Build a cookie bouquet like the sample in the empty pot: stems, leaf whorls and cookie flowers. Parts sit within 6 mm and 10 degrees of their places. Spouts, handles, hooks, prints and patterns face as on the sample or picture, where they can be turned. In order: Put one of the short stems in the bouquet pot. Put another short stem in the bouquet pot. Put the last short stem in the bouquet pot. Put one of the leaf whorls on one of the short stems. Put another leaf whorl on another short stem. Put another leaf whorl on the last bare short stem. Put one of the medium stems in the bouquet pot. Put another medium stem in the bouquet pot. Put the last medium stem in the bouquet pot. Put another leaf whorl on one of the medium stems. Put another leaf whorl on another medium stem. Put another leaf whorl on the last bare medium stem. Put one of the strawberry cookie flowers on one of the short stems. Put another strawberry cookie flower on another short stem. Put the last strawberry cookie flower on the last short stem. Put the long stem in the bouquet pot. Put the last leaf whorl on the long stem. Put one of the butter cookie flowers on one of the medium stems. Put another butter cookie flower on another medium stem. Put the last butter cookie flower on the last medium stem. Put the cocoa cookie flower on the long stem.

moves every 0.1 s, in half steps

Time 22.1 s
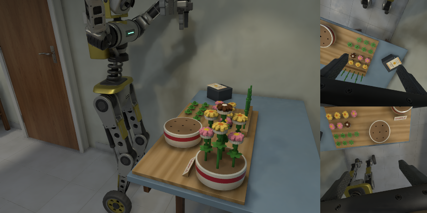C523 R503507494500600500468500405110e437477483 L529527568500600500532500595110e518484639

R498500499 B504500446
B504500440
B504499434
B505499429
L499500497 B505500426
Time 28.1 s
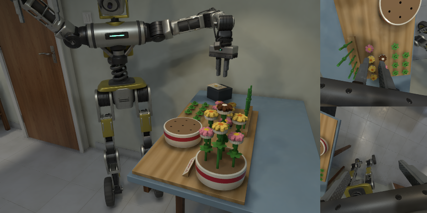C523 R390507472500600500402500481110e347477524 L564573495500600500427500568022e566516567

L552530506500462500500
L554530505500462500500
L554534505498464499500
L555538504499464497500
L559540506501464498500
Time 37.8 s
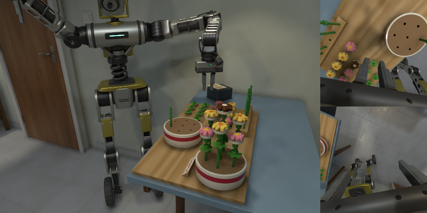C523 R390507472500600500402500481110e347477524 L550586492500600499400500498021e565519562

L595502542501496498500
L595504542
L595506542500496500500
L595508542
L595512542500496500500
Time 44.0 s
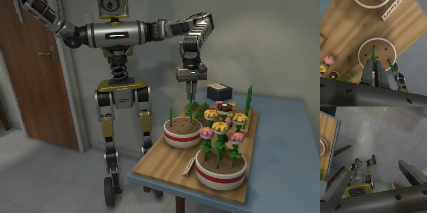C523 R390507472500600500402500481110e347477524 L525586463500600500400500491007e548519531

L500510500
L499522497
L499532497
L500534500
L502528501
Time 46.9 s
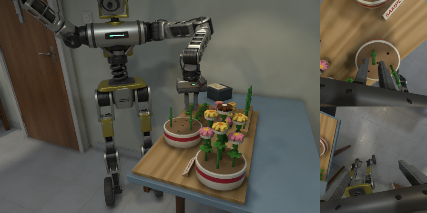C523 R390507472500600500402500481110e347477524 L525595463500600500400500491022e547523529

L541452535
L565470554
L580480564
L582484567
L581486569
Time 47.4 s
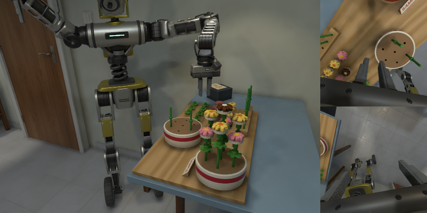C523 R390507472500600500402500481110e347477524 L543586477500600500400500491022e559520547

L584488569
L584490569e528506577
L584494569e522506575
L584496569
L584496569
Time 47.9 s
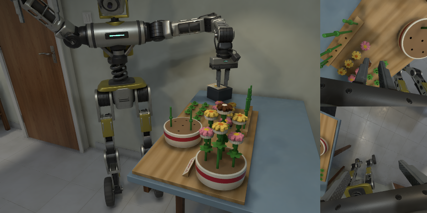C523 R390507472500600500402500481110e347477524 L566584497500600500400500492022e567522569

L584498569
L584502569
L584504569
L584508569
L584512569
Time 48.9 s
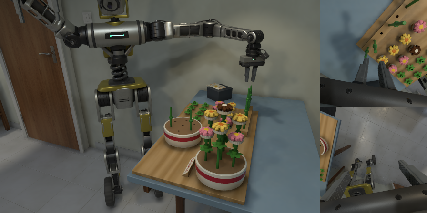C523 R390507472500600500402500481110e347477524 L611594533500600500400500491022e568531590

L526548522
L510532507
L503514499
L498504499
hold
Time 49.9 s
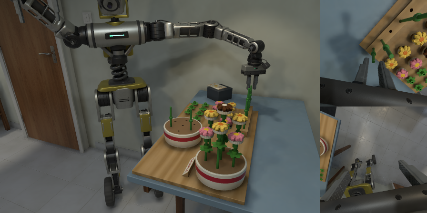C523 R390507472500600500402500481110e347477524 L614605536500600500400500491022e568531588

L501542498
L500534500
L500520500
L500508500
hold
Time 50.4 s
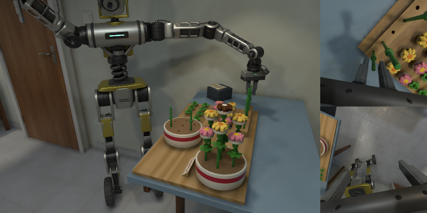C523 R390507472500600500402500481110e347477524 L614612536500600500400500492022e568532585

hold
L500500500500500500484
hold
hold
hold
L500494500
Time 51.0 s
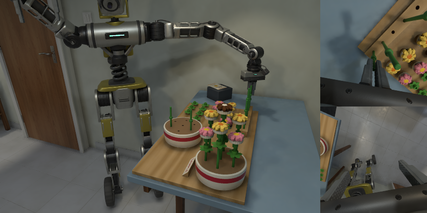C523 R390507472500600500402500481110e347477524 L614612536500600500400500492007e568532585

L500482500500500500497
L500464500
L500444500
L499426502
L498408499
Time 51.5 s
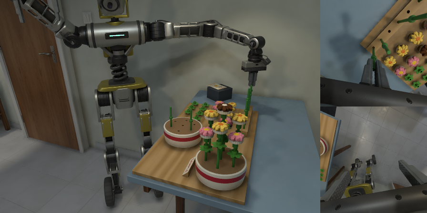C523 R390507472500600500402500481110e347477524 L614597536500600500400500491006e568531590

L490400493
L470402484
L449416473
L429436459
L414456452
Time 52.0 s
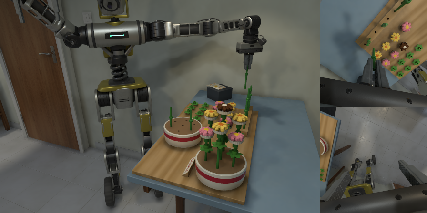C523 R390507472500600500402500481110e347477524 L601574529501600500400501491006e567530592

L409472449
L406486446
L403496447
L403500447
Re499500502 L403506447e501482462
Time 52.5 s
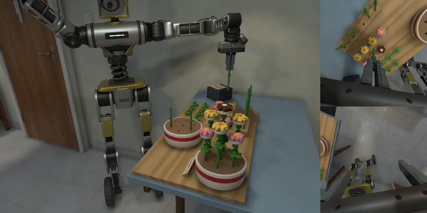C523 R390507472500600500402500481110e347477524 L575571514501600500400501492006e568528586

L406510446
L406512446
L405518448
L406520449
L406522449e488480432
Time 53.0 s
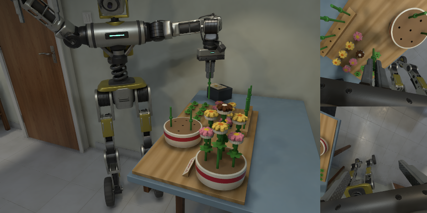C523 R390507472500600500402500481110e347477524 L548576499501600500400501491006e567523571

L408526447e483480426
L409528449e478488422
L414532452e474492424
L427530458
L451524472
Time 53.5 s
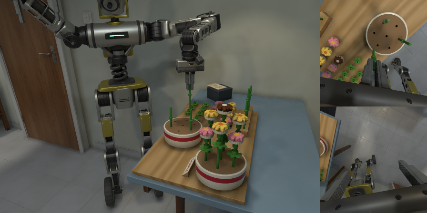C523 R389507472500600500402500481110e347477524 L525584487500600500400500492006e561520550

L473518487
L489508495
hold
hold
L501514498
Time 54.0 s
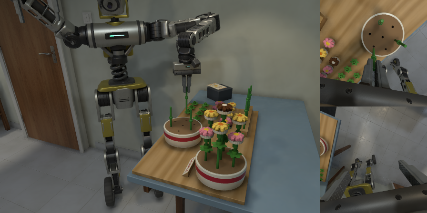C523 R390507472500600500402500481110e347477524 L523586485500600500400500491006e559520547

L501530498
L501534498
L500532500
L500526500
L500522500
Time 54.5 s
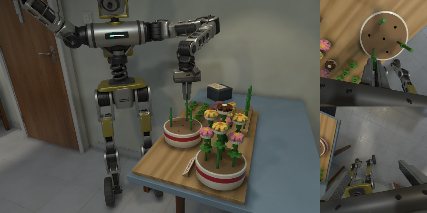C523 R390507472500600500402500481110e347477524 L523594485500600500400500491006e559523546

L500528500
L500536500
L500536500
L500530500
L500518500
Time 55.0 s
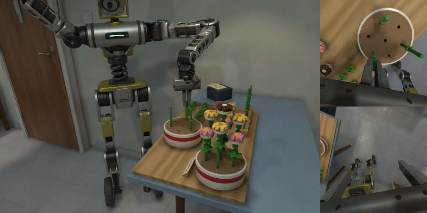C523 R390507472500600500402500481110e347477524 L523603485500600500400500492006e559527544

hold
hold
L500502500500500500521
hold
hold
hold
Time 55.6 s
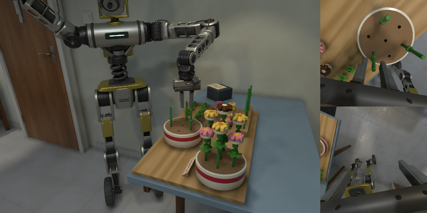C523 R390507472500600500402500481110e347477524 L523603485500600500400500492027e559527544

L500492500
L500480500
L501462498
L501442498
L504450512
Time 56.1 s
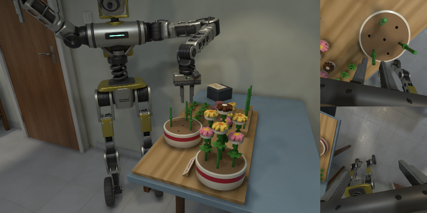C523 R390507472500600500402500481110e347477524 L523595485500600500400500491027e559524546

L516482533e517490536
L527516552e525504553
L535542567e527514564
L536558572
L537562571
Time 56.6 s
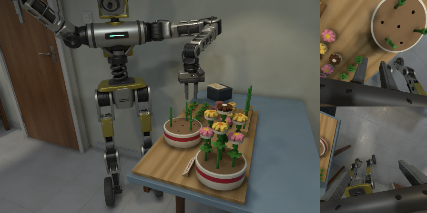C523 R390507472500600500402500481110e347477524 L531600500500600500400500492027e565526560

L536568568
L532572563
L528574555
L524576547
L516566533
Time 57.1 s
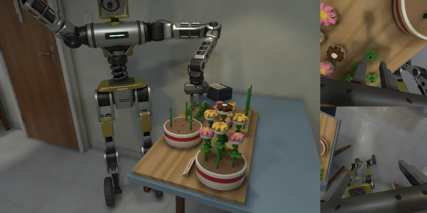C523 R390507472500600500402500481110e347477524 L539621516500600500400500492027e568533573

L509546516
L504526505
L500510500
hold
hold
hold
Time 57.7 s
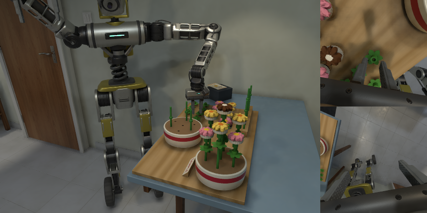C523 R390507472500600500402500481110e347477524 L540627518500600500400500491027e568534573

L500512500
L500524500
L500530500
L500526500
L500516500
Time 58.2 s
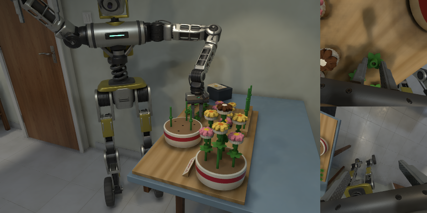C523 R390507472500600500402500481110e347477524 L540633518500600500400500492027e567536570

hold
hold
hold
L500500500500500500483
hold
hold
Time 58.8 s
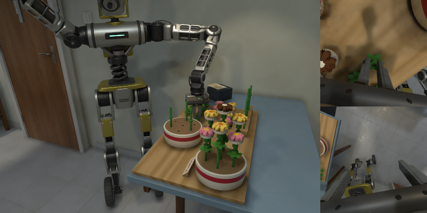C523 R390507472500600500402500481110e347477524 L540634518500600500400500492016e567536569

hold
L500492500500500500494
L500480500
L497458498
L494432491
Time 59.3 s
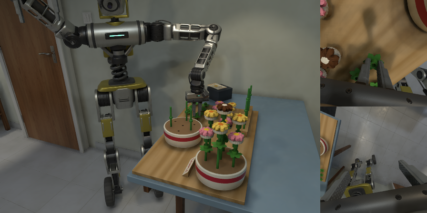C523 R390507472500600500402500481110e347477524 L540629518500600500400500491016e568535572

L486416481
L474414470
L466416460
L460422452e491476456
L455428445e489470442
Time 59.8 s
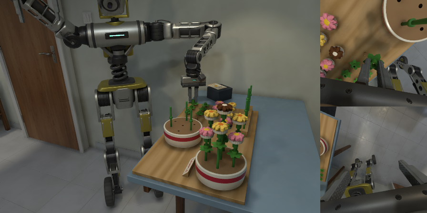C523 R390507472500600500402500481110e347477524 L533606509500600500400500492016e567530569

L453434442
L449438439
L447442435
L445448432
L443450430
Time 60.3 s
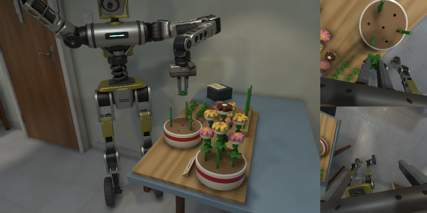C523 R390507472500600500402500481110e347477524 L518589492500600500400500491016e561522549

L444456433
L445466434
L455478445
L470494463
L486502481
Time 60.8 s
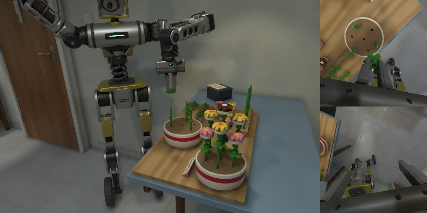C523 R389507472500600500402500481110e347477524 L505581476500600501400501491016e549519532

L496502492
hold
hold
hold
L501510496
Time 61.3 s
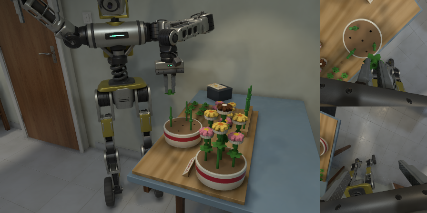C523 R390507472500600500402500481110e347477524 L505581475500600500400500492016e549519531

L501524491
L501544488
L501558491e496518492
L501550496
L499532497
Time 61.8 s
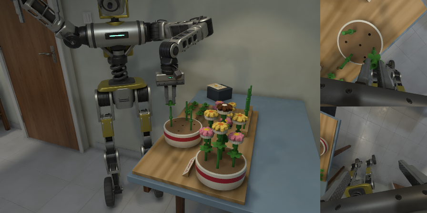C523 R390507472500600500402500481110e347477524 L505593473500600500400500492016e547523529

L500522500
L500518500
L500522500
L500528500
L500536500
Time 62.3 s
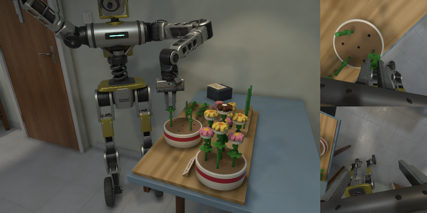C523 R390507472500600500402500481110e347477524 L505600473500600500400500492016e547526528

L500540500
L500536500
L500528500
L500514500
L500504500
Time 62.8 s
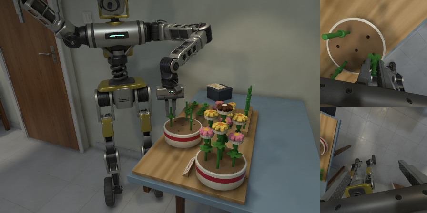C523 R390507472500600500402500481110e347477524 L505607473500600500400500492016e546530527

hold
hold
L500502500500500500512
hold
hold
hold
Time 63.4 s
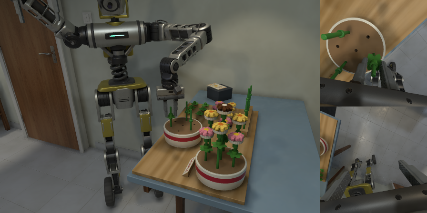C523 R390507472500600500402500481110e347477524 L505607473500600500400500492028e546530527

L500492500
L500478500
L500456500
L500432500
L506424506
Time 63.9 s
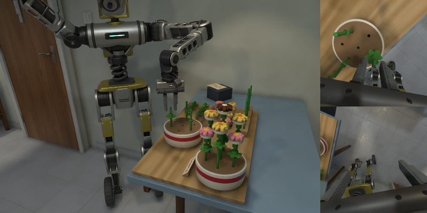C523 R390507472500600500402500481110e347477524 L505598473500600500400500492028e547526529

L512436518
L525464538
L542496560e544492556
L553518575e550502570
L556532578e550510580
